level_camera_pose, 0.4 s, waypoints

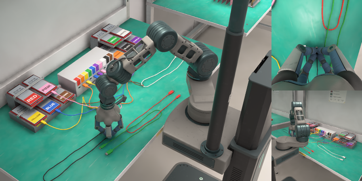R -117 1177 1116, 0 100 0, 4 0 -100, 8, tips 0 -13 155, 13 0 155, 0 15 156, -13 0 156. Base. Camera 1201, 0 64 77, 100 0 0
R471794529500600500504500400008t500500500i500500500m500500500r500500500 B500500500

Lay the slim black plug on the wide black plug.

R462789530500600500508500400000t500506496i487500493m500486492r514500492
